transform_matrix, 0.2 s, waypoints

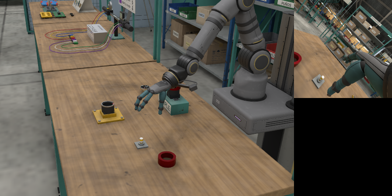R 544 117 127, 38 13 -92, 89 23 40, 81, tips 13 -10 103, 18 89 104, 3 90 105. Base. Camera 887 1089 653, -29 -86 -42, -95 32 2
matrix: -0.260 0.889 0.376 0.544 0.965 0.227 0.129 0.117 0.029 0.397 -0.918 0.127; gripper: 0.081; thumb: 0.013 -0.010 0.103; index: 0.018 0.089 0.104; middle: 0.003 0.090 0.105
base: 0.000 0.000 0.000

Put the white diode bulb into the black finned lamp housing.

matrix: -0.287 0.877 0.386 0.541 0.957 0.276 0.085 0.115 -0.032 0.394 -0.919 0.112
